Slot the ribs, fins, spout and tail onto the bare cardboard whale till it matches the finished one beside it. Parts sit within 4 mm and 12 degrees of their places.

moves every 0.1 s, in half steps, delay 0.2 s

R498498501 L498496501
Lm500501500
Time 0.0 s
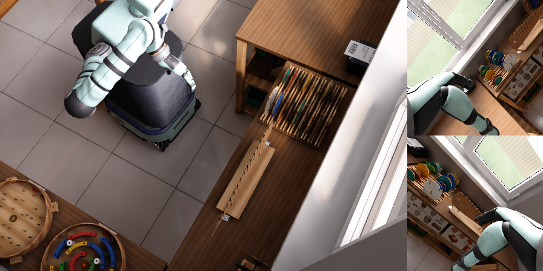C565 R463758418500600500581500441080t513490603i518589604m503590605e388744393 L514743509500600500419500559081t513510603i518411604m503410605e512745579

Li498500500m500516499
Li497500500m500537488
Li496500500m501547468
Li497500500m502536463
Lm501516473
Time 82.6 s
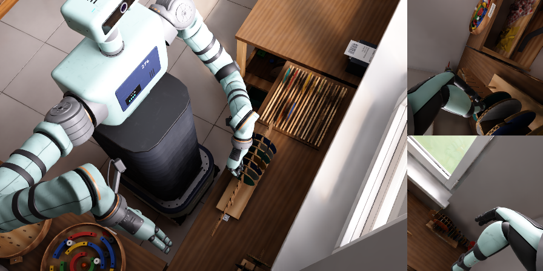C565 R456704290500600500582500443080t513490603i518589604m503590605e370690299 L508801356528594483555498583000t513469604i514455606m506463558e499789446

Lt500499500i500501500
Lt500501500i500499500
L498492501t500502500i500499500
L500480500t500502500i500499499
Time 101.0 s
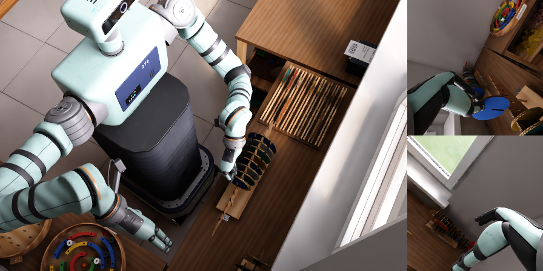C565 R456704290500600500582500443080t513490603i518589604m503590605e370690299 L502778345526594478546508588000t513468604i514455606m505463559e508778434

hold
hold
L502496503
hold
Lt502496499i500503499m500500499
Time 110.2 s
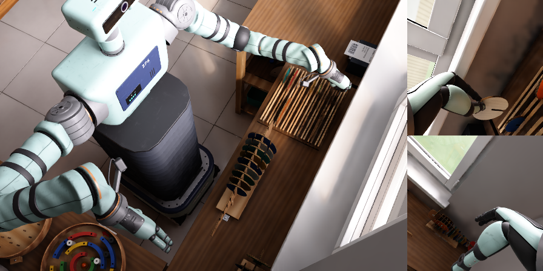C565 R457703290500600500582500443080t513490603i518589604m503590605e370690299 L596797428528594519417514554000t513468605i514456605m505463559e508782476

L410470455498532501500
L410470452498534501500e480514502
L412470451498534501500e485512497
L414470448498534501500e493508495
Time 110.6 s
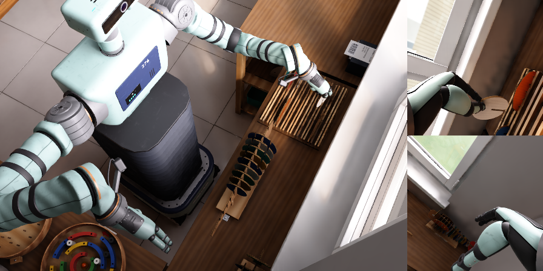C565 R456703290500600500582500443080t513490603i518589604m503590605e370690299 L576790418532594511431515571000t513468605i514456605m505463559e503786478

L415470445498536501500i500503499e498504492
L415468445498536501500e502502487
L417466444498536501500
L420466442496536500500
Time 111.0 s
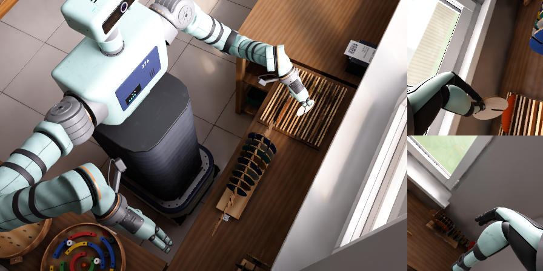C565 R457703290500600500582500443080t513490603i518589604m503590605e370690299 L556783404535594501454516587000t512468605i514455605m505463559e502787476

L421466439496536500500
L422468437498536501500e516494460
L424472436498536501500e515494454
L427482434498538501500e511496455
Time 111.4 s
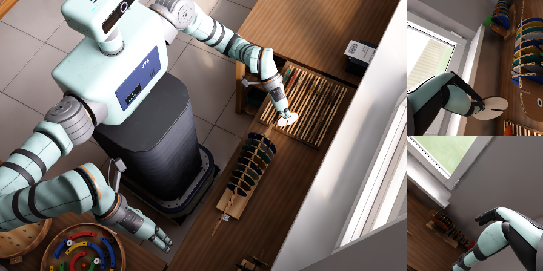C565 R457703290500600500582500443080t513490603i518589604m503590605e370690299 L541777392535593491476518595000t512468605i514455605m505463559e505786470

L430492434497538499500e504500454
L431500432496538500500e498502453
L435504431497536502500e495502452
L438506429497536499500e493500448
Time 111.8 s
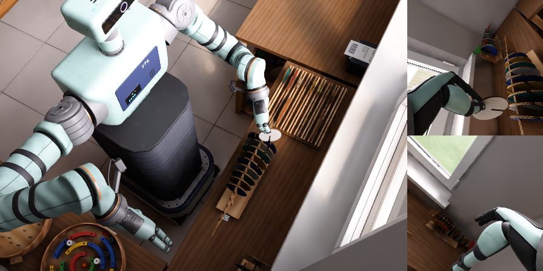C565 R456704290500600500582500443080t513490603i518589604m503590605e370690299 L526774377532593481503519598000t512468605i514455605m505463559e506786460

L440508428497536499500e492498447
L444508426496536500500e493496444
L445508425496536500500e492492442
L449510428497532499500e489490441
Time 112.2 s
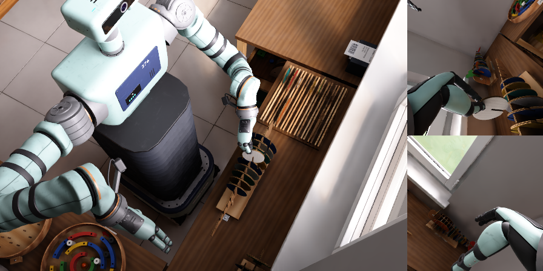C565 R456704290500600500582500443080t513490603i518589604m503590605e370690299 L512776360525593472529520594000t512468605i514455605m505463559e505785448

L455510429498524501500e498484448
L463514443498514501500e508480465
L475516461e511484482
L489510481e505492493
